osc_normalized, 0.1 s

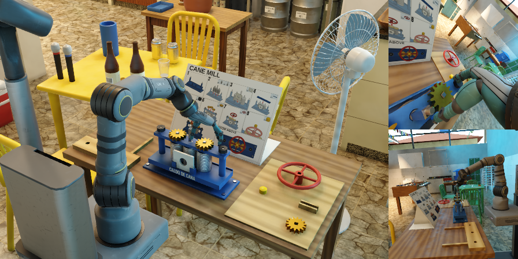R 439 -71 171, 2 2 -100, 36 -93 -1, 81, tips 13 -9 104, 18 87 105, 3 89 105. Base. Camera -652 -720 985, 72 46 -52, 53 -85 0

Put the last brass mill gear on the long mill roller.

[-0.019, -0.124, 0.001, 0.001, 0.002, 0.013, -1.00, 0.000, 0.000, 0.000, 0.000, 0.000, 0.000, 0.000, 0.000, 0.000, 0.000, 0.000, 0.000]
